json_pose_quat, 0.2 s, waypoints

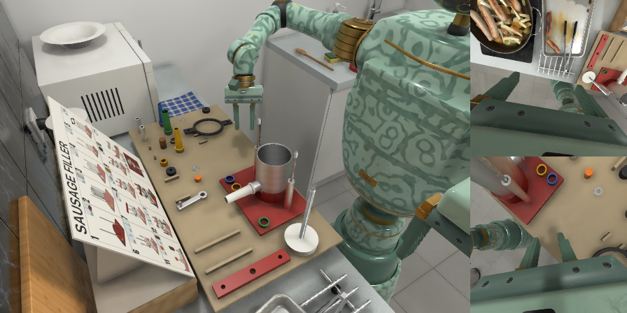R 347 -326 163, 17 36 -92, 82 -57 -7, 35. L 476 324 412, 0 0 -100, 0 -100 0, 110. Base. Camera 741 336 730, -35 -65 -67, -88 48 -1
{"right": {"position": [0.347, -0.326, 0.163], "rotation": [0.122, -0.870, -0.450, -0.163], "gripper": 0.035}, "left": {"position": [0.476, 0.324, 0.412], "rotation": [0.001, 1.000, 0.000, 0.000], "gripper": 0.110}, "base": [0.000, 0.000, 0.000]}

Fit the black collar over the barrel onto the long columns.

{"right": {"position": [0.334, -0.367, 0.150], "rotation": [0.082, -0.925, -0.332, -0.164], "gripper": 0.038}, "left": {"position": [0.477, 0.324, 0.412], "rotation": [0.000, 1.000, 0.000, 0.000]}}
